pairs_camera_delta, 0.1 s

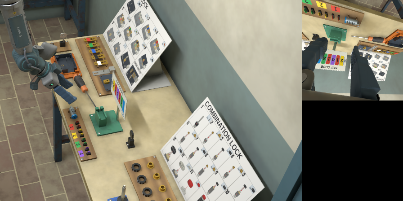R -320 -55 1948, 47 38 80, -34 -76 56, 65. Camera 1515, 12 -71 -69

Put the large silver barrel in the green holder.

position x=-1 y=+24 z=+49 rotation rx=+3.9 ry=+1.0 rz=-1.1
